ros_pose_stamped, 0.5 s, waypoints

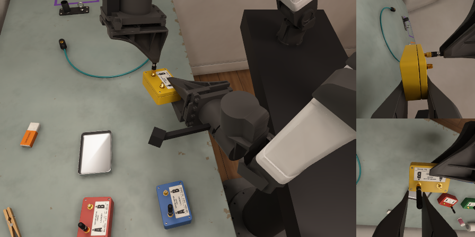R 417 -106 185, 14 24 -96, -41 90 16, 22. L 384 -72 127, 43 -89 -14, -13 -22 97, 27. Camera 381 296 559, -2 -56 -83, -100 2 1
right_pose: {position: {x: 0.4169, y: -0.1056, z: 0.1852}, orientation: {x: -0.202, y: 0.969, z: 0.103, w: 0.095}}
right_gripper: {position: 0.0223}
left_pose: {position: {x: 0.3842, y: -0.0716, z: 0.1267}, orientation: {x: 0.751, y: 0.088, z: 0.211, w: 0.620}}
left_gripper: {position: 0.0275}

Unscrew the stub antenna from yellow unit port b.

right_pose: {position: {x: 0.4090, y: -0.1041, z: 0.1823}, orientation: {x: 0.330, y: 0.934, z: 0.133, w: 0.019}}
left_pose: {position: {x: 0.3841, y: -0.0715, z: 0.1267}, orientation: {x: 0.751, y: 0.084, z: 0.212, w: 0.619}}
left_gripper: {position: 0.0177}
